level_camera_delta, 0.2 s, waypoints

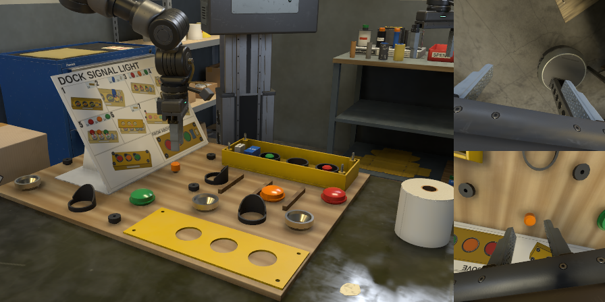R -128 364 1052, 0 100 -1, -8 -1 -100, 46. L 610 174 1316, 0 100 0, -98 0 -20, 110. Base. Camera 458, 0 34 94, 100 0 0

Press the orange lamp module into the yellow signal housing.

R494500501501502500500 L501501500 B500500500
